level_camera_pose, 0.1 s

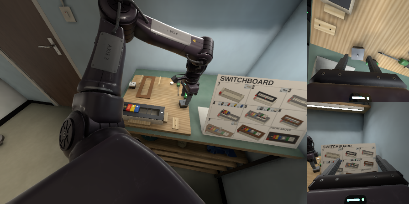R 441 219 79, 36 7 93, 93 -11 -35, 110. L 182 420 418, 0 100 0, -12 0 99, 58. Base. Head 50 47. Camera 1365, 0 73 68, 100 0 0
R610555270536507593593489465110 L545605354500600500488500599058 B500500500 E500500

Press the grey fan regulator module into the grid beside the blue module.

L545606354
